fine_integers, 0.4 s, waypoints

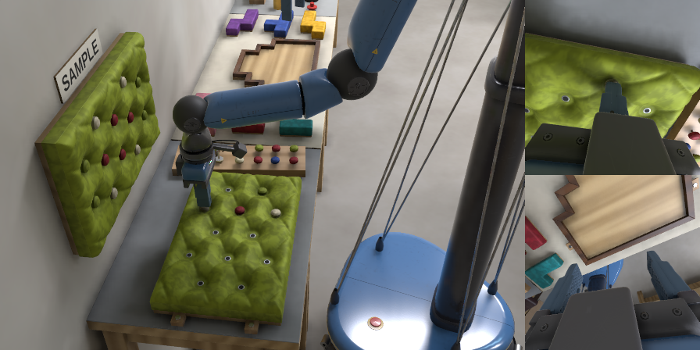R 505 -259 218, 0 0 -100, 0 -100 0, 94. L 450 429 62, -1 -1 -100, 26 -97 0, 0. Base. Camera -66 1231 886, 33 -71 -63, -92 -40 -3
50462,-25927,21831,-31410,0,-5,9400,45036,42941,6171,31099,4133,-115,0,0,0,0

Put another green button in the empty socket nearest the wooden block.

50589,-25859,21878,-31416,0,3,9400,44913,39562,8286,31135,4038,-79,3600,68,40,1
